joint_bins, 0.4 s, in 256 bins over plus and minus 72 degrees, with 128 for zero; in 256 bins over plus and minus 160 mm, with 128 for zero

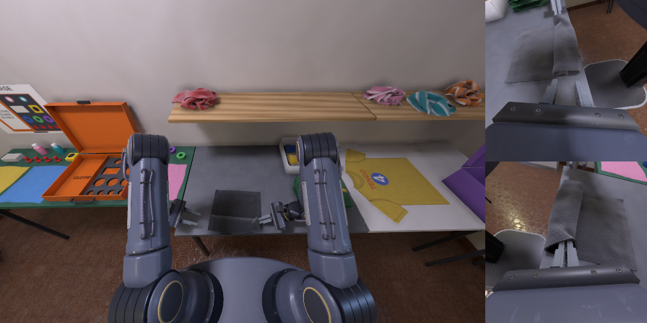R joints -12 64 -36 120 85 64 162, 348 -82 31, -1 79 -62, 96 18 21, 4. L joints -2 61 -52 113 69 78 163, 348 212 54, 0 -79 -62, -96 17 -21, 33. Torso joints 521. Base. Head 0 48. Camera 52 1 774, 67 0 -74, 0 -100 0

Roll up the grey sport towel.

128 128 128 128 128 128 128 0 128 126 128 129 126 126 108 87 129 128 128 128 128 128
